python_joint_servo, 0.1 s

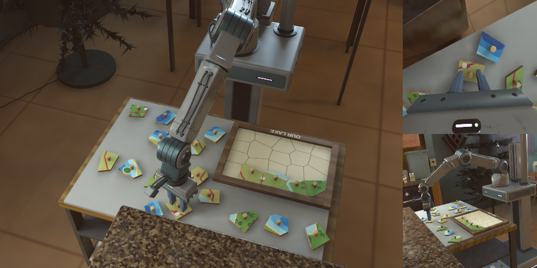R joints -13 66 -24 65 28 55 5, 715 10 820, 0 1 -100, -33 -94 -1, 30. Torso joints 542. Base. Camera 1380 306 1864, -66 -22 -72, -32 95 0
arm.servo_j([-0.228, 1.148, -0.426, 1.131, 0.487, 0.958, 0.085])
arm.gripper.move(0.030)
torso.move(0.542)
base.move(0.000, 0.000, 0.000)

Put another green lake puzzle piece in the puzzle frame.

arm.servo_j([-0.229, 1.150, -0.425, 1.133, 0.488, 0.952, 0.086])
